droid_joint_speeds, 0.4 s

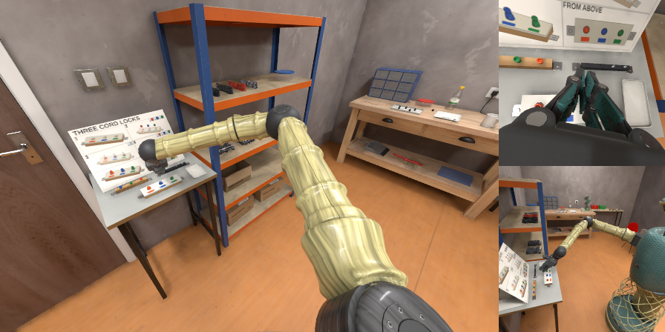R joints 103 35 67 92 -121 -61 80, 960 -160 81, 64 -11 -76, -17 -99 0, 4. Torso joints 539. Camera 120 -54 605, 65 -50 -57, -61 -79 0

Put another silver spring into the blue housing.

[-0.02, -0.01, 0.00, 0.13, -0.08, -0.07, 0.14, 1.00, 0.004]
